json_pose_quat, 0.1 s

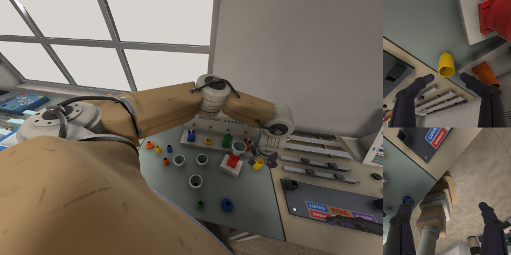R 337 -198 236, -10 3 -99, -27 -96 0, 126, tips 0 -74 146, 0 74 147. L 521 71 81, 37 -4 -93, 10 100 0, 51, tips 0 34 146, 0 -34 146. Base. Head 48 45. Camera 74 59 608, 47 52 -71, 74 -67 0
{"right": {"position": [0.337, -0.198, 0.236], "rotation": [0.007, -0.990, 0.134, 0.050], "gripper": 0.126, "thumb": [0.000, -0.074, 0.146], "index": [0.000, 0.074, 0.147]}, "left": {"position": [0.521, 0.071, 0.081], "rotation": [0.191, 0.048, 0.980, -0.009], "gripper": 0.051, "thumb": [0.000, 0.034, 0.146], "index": [0.000, -0.034, 0.146]}, "base": [0.000, 0.000, 0.000], "head": [0.830, 0.794]}

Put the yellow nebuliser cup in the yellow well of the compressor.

{"right": {"position": [0.336, -0.198, 0.236]}, "left": {"position": [0.520, 0.071, 0.067], "rotation": [0.193, 0.048, 0.980, -0.009], "gripper": 0.047, "thumb": [0.000, 0.030, 0.146], "index": [0.000, -0.030, 0.146]}}
